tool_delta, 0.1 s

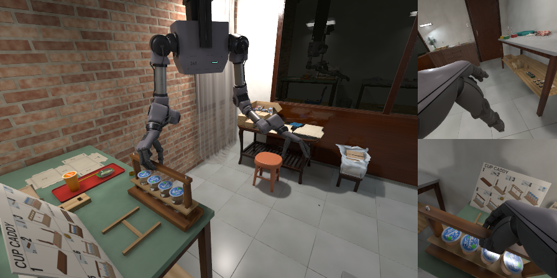R -216 386 635, 30 92 -25, -59 -3 -81, 20, tips 15 28 124, 22 64 125, 5 63 125, -12 42 56, -28 40 51. L 440 505 889, -5 87 -49, -84 23 49, 96, tips 15 12 123, 26 -105 124, 5 -106 125, -16 -106 122, -40 -102 103. Base. Camera 1380, -1 40 91, 100 3 0

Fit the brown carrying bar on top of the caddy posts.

R498500505500500500485t503525491i499487496m500487494r500500500l500499501 L500500500 B500500500
